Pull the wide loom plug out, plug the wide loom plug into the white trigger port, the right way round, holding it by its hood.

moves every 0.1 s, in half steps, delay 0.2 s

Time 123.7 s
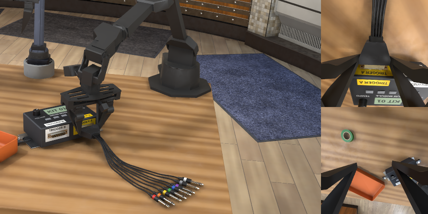C524 R411590560499600500599501512066 L468640521491599508424498435052

hold
hold
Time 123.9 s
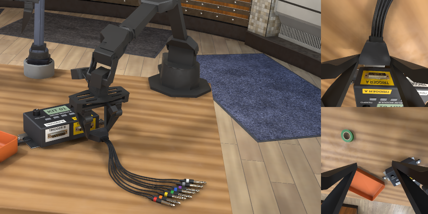C524 R411590560499600500599501512066 L476640517492599506423498437052

hold
hold
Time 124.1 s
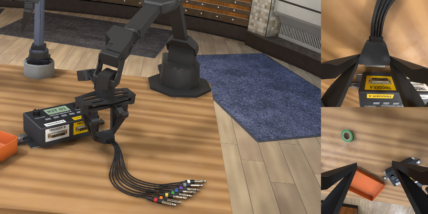C524 R411590560499600500599501512066 L476640517492600506422498438052

hold
L488474485494500502500
